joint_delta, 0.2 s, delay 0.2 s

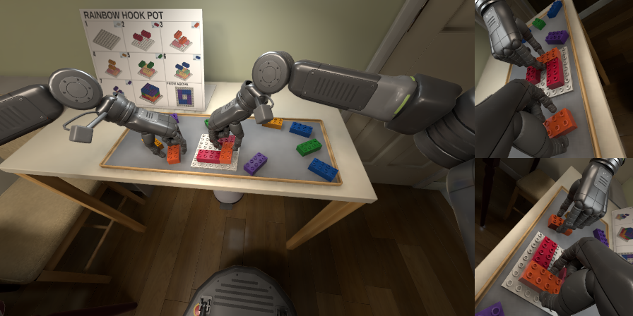R joints 111 17 -90 87 114 -59 -25, 493 82 858, -5 0 -100, -2 100 0, 17, tips 16 23 124, 16 64 125, 7 45 63, -10 43 56, -22 41 51. L joints 115 69 -95 111 116 -62 -34, 465 232 850, -1 0 -100, -31 95 0, 25, tips 15 -19 124, 15 -75 125, 7 -44 74, -10 -40 66, -21 -39 60. Torso joints 136. Base. Head 6 39. Camera 197 10 1200, 60 8 -79, 11 -99 -3

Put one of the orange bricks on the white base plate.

R495496499498496505499485t501519496i501488496m500500500r500500500l500500500 L500500500500500500499500t500501500i500500500m500500500r500500500l500500500 B500500500 E500500
